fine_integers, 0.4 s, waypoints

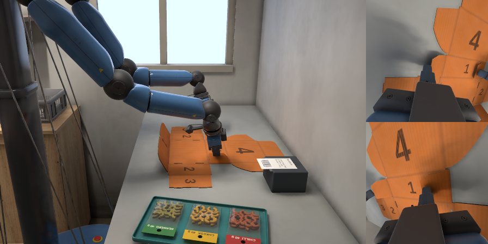R 634 -36 24, 17 42 -89, 1 -91 -42, 0. L 630 219 45, 28 -28 -92, 1 -96 29, 0. Base. Camera 493 -1216 568, 1 94 -33, 100 -1 0
63376,-3636,2428,-26958,401,-2385,0,63049,21883,4465,28184,798,4062,0,0,0,0

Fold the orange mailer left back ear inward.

63301,-3595,1535,-26962,422,-2359,128,63128,19972,5482,25154,1180,3614,0,-3,-3,-2
